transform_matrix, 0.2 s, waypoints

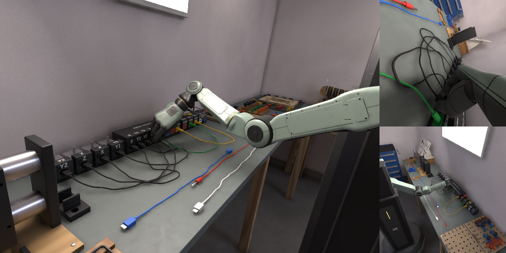R 69 -750 44, 4 -50 -87, 100 8 0, 4, tips 21 39 149, 21 71 151, 8 54 75, -14 52 67. Base. Camera 753 -140 425, -79 -52 -33, -57 81 9
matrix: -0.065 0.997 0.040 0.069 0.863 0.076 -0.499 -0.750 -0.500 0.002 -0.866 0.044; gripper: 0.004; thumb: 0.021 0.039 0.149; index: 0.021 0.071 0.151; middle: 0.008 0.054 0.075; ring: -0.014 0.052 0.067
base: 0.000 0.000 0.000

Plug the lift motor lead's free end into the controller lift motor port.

matrix: -0.050 0.998 0.032 0.068 0.866 0.060 -0.497 -0.751 -0.498 0.003 -0.867 0.042; gripper: 0.000; thumb: 0.023 0.063 0.141; index: 0.025 0.048 0.143; middle: 0.008 0.054 0.076; ring: -0.013 0.051 0.068
